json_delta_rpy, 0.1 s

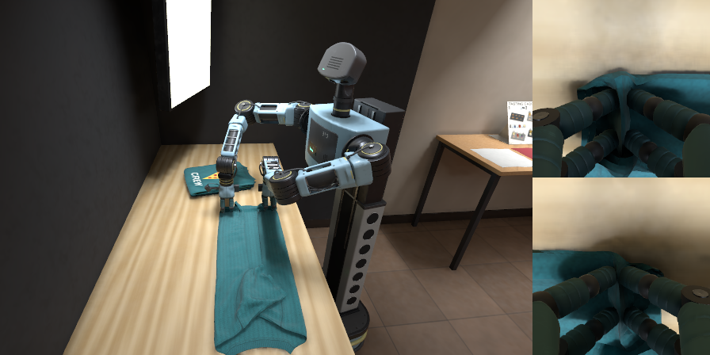R 435 -189 16, 0 0 -100, -21 -98 0, 0, tips 19 -10 128, 19 6 127, -19 8 128, -19 -9 128. L 254 -149 16, -1 0 -100, 21 98 0, 2, tips 19 10 129, 19 -7 128, -19 -8 128, -19 9 128. Base. Camera 655 877 778, -31 -82 -48, -94 33 4

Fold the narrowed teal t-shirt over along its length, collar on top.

{"right": {"position": {"x": 0.1, "y": 0.7, "z": 0.1}, "thumb": {"thumb_x": 0.0, "thumb_y": 1.2, "thumb_z": -0.2}, "index": {"index_x": 0.0, "index_y": -1.0, "index_z": -0.7}}, "left": {"position": {"x": 0.0, "y": 0.7, "z": 0.0}, "grip": 0.00}}
